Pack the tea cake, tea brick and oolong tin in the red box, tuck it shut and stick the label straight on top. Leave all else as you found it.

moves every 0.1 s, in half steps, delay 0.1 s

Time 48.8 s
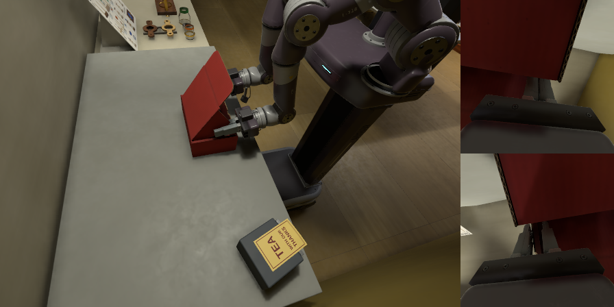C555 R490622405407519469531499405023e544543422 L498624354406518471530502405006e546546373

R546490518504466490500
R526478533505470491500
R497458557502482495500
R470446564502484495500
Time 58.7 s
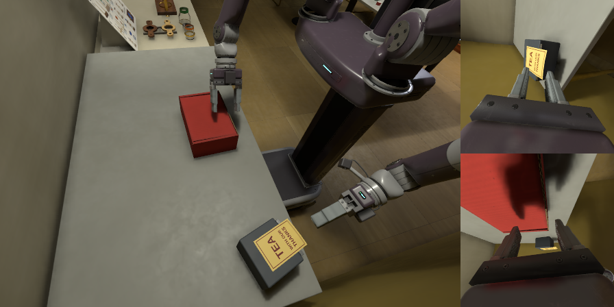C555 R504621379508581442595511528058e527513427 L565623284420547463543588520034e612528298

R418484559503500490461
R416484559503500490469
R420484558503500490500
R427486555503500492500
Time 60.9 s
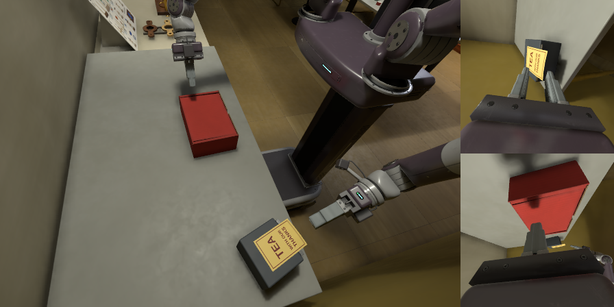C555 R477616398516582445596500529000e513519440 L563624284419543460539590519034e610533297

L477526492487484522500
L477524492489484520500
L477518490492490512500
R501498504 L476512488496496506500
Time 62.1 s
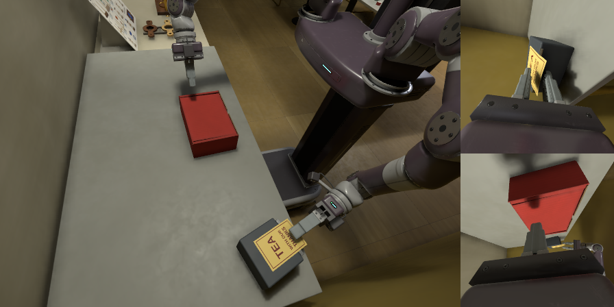C555 R477616398516582445596500529000e513518440 L552632278419525448521597514001e598550298

hold
L501498502
L498490501504500494500
L495476498507500491500
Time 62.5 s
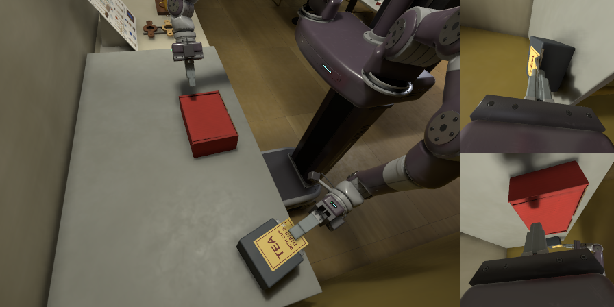C555 R477616398516582445596500529000e513519440 L552631278419527448523596515000e598548298

L489464494508500488500
L486460491507500486500
L484454491507500486500
L486446493506500489500
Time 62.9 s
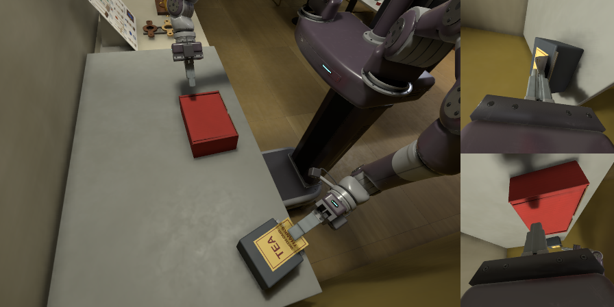C555 R477616398516582445596500529000e513518440 L549623276423538450532592521000e593533299

L486446491505500491500
L486444493503500492500
L491438495
L494436502
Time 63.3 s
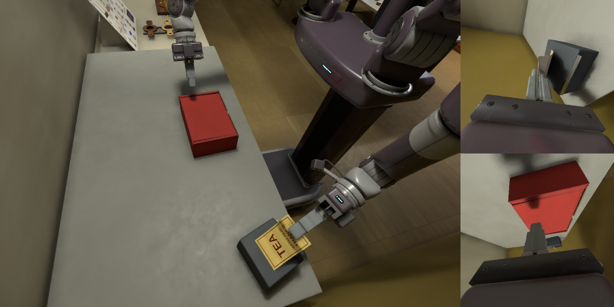C555 R477616398516582445596500529000e513518440 L546611274425544451537590524000e591517304

L489450526499502503500
L478470552
L466484572499502503500
L459492581497502503500
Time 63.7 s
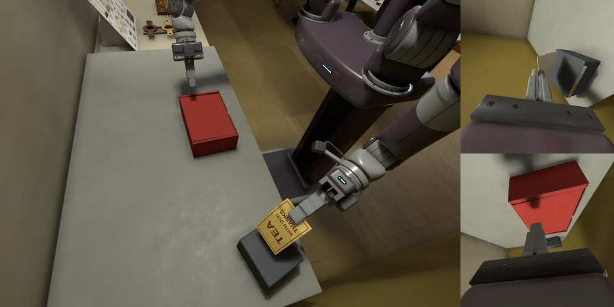C555 R477616398516582445596500529000e513518440 L541604284424543451536590524000e585510311

L457498586497504503500
L458498588497504503500
L457496586498504505500
L457496586496504506500
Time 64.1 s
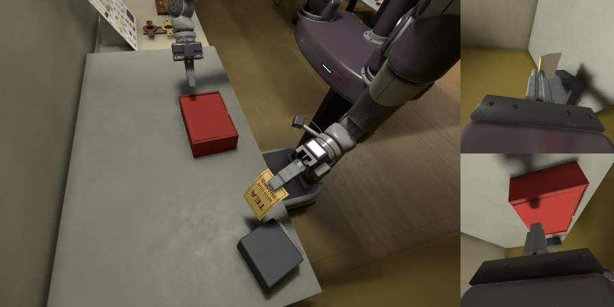C555 R477616398516582445596500529000e513518440 L532603302422540452534592521000e570513322

L455496587496506506500
L455496587496506506500
L456496584495506509500
L456498584496508510500
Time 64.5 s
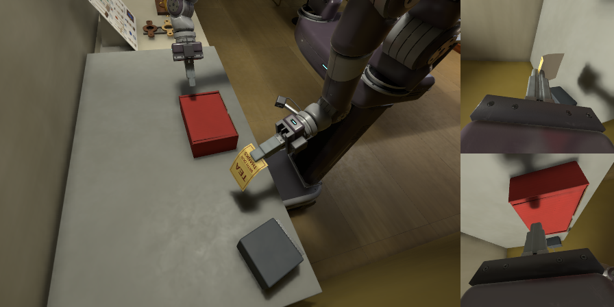C555 R477616398516582445596500529000e513518440 L522603321418535454530594517000e555516342

L454498585496508510500
L455496587496508510500
L456498589494508511500
L457500586494510511500
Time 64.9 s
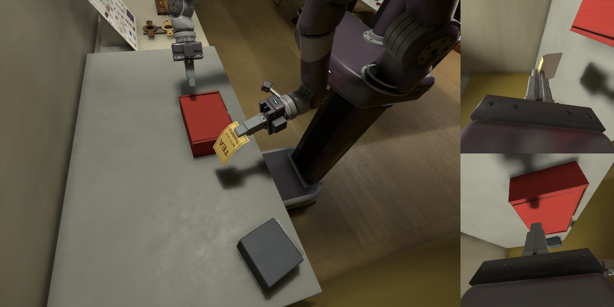C555 R477616398516582445596500529000e513518440 L511603339413526458524596512000e549521364

L456500589494512513500
L458500588494510513500
L460502587494510513500
L461504587495512515500
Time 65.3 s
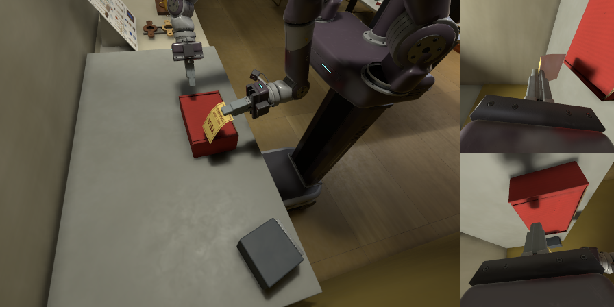C555 R477616398516582445596500529000e513518440 L502603359408516463515599506000e548526383

L461504587495512515500
L464506583494512513500e499534556
L473506567496510510500
L482502546497506508500
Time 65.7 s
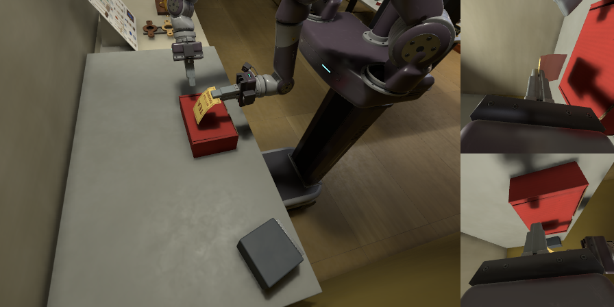C555 R477616398516582445596500529000e513518440 L494605377405505470505600501000e549534395

L492498523500504504500
hold
L501500497
L501500497
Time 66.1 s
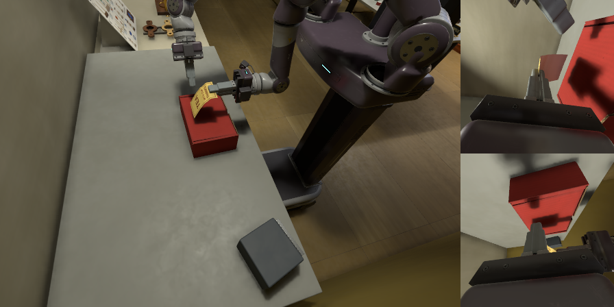C555 R477616398516582445596500529000e513518440 L492605380404503471503600501000e549535396

L502500499
L504510500500498500500
L504522500
L504530500501498497500
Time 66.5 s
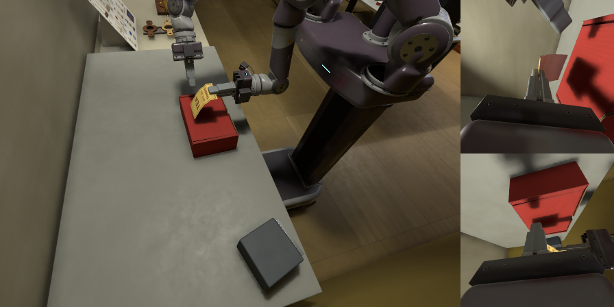C555 R477616398516582445596500529000e513518440 L492608380405503470503600501000e549538397

L507534501502498495500
L512532504503498492500
L519532505504498490500
L521532504505500485500
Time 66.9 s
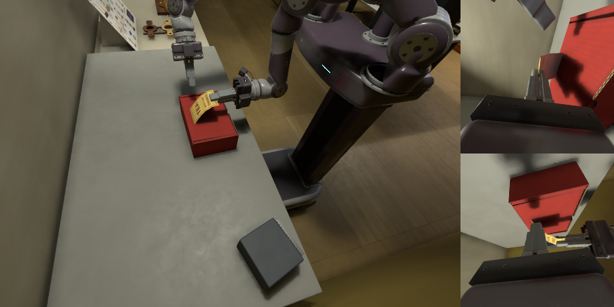C555 R477616398516582445596500529000e513518440 L494615381405509469509600503000e550542399

L519532505504500483500
L519532505505500481500
L519530503507500480500
L516524502507500484500
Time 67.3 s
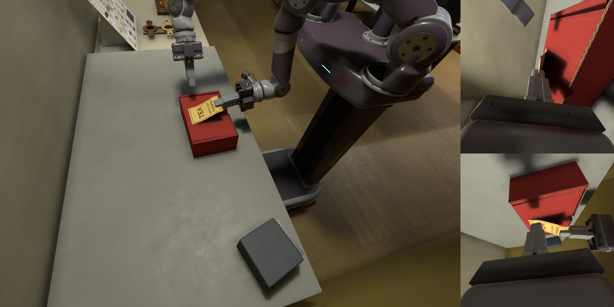C555 R477616398516582445596500529000e513518440 L498623382408523470522597507000e551541401

L512516502504500488516
L506506500501500493500
L502500499
hold
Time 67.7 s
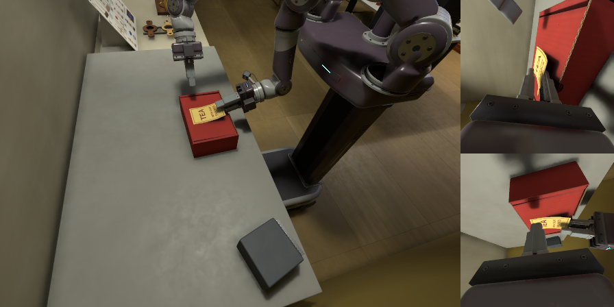C555 R477616398516582445596500529000e513518440 L499625382409529470528596509016e551540401

L504498500
L514494503
R503498497 L526490507
R505502485 L539490510502500495500
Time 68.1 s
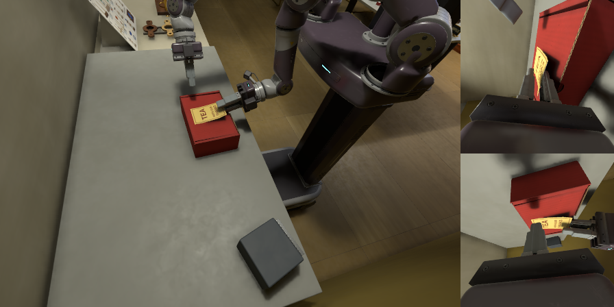C555 R477616398517582445596500529000e513518440 L502624383409529470528596509016e552539403

R507506469 L544490513504500490500
R507512452500498500500 L544498513506500478500
R508516441 L541508511509500468500
R510516438500498500500 L533522508511498463500
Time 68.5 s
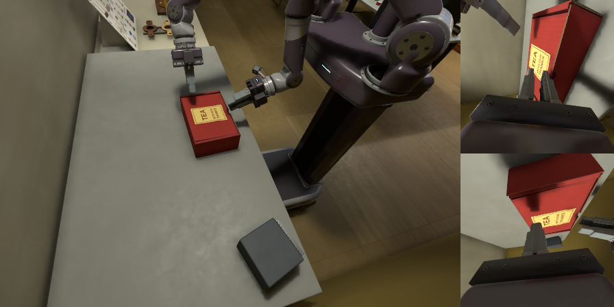C555 R478619389517582445595500530000e514522435 L511624386415544472542590513016e557530406

R510516438 L526538505513498462500
R508518445 L516554502513500462500
R507520454 L509562501513500462500
R508520467 L499546498509500473500
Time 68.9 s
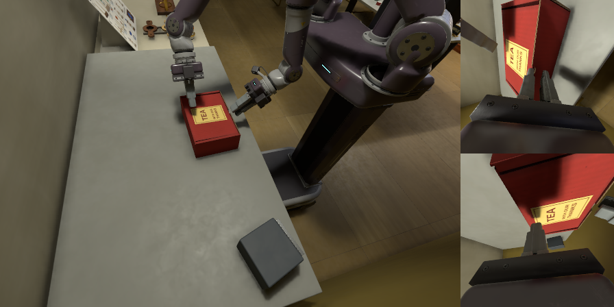C555 R479623377518582445595500531000e514527427 L514635387430568477565573521016e554527402

R508522477 L490524496505500485500
R506520483
R506518487500498500500
R503510492
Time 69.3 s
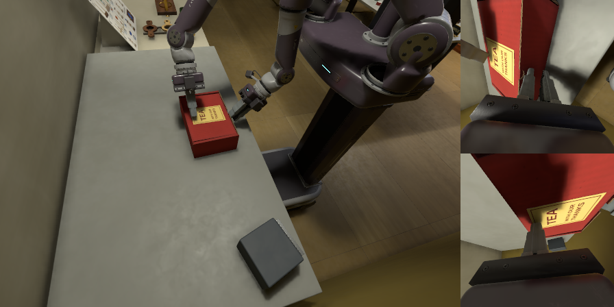C555 R480628372518582445595499531000e514532424 L513639386435573478569568523016e551528399

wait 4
L501500497
hold
L501500497
L501500497
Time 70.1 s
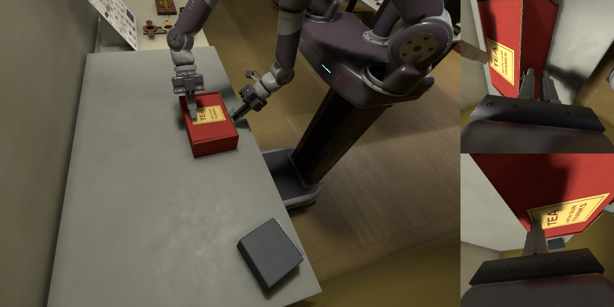C555 R480628372518582445595500531000e514532424 L513639386435573479569568522016e551528399

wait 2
R517500504
R532500511
R546502514
R549502515
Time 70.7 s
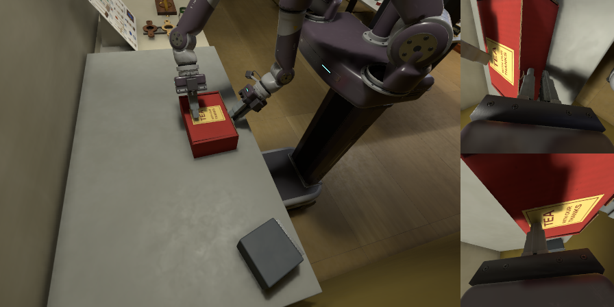C555 R484628374518582445595500531000e516528425 L513639386435573479569568523016e551528399

R554502517
R554502517500500500500
R553500515
R551500514
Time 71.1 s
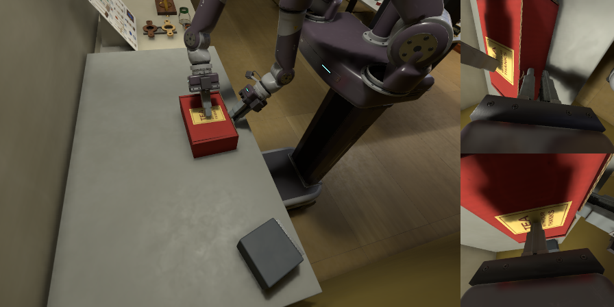C555 R495628377518582445595500531000e519523425 L513639386435573479569568523016e551528399

R545500514
R537498511
R522486506
R506472504 L504498499
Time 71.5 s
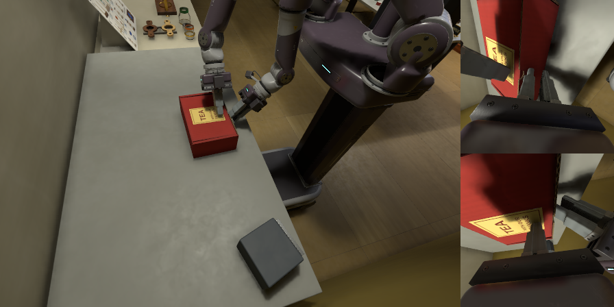C555 R504628380518582445595500531000e522519426 L513639386435573479569568523016e551528399

R488460518 L510490492
R476456538500500500524 L517482483
R462456556 L527472472
R455460570500500500540 L536462462
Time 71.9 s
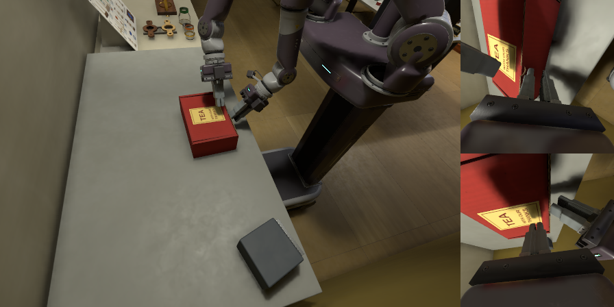C555 R500620386517582445595500531024e521513432 L515636383435573479569568523016e552524396

R452462573500498500540 L537454453
R456468567502498499540 L534448445500500500519
R466476550502500499500 L531442438
R478482532e497498514 L530438434500498500540e507442432
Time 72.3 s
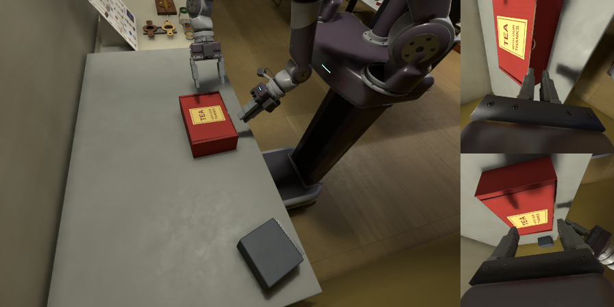C555 R490613401518582445595500531094e519510442 L522626373435573479570568523016e554514386

R491490514 L530440434500498500540
L524444441500500500540
L519458456498500501540
L512474471498500501533
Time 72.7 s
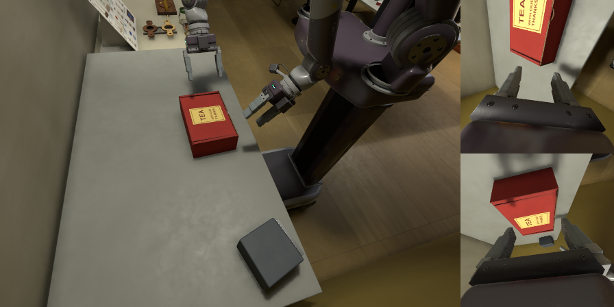C555 R488611404518582445595500531094e519509444 L528614360435573479570568523075e558502372

L507486484
L502494495
hold
hold
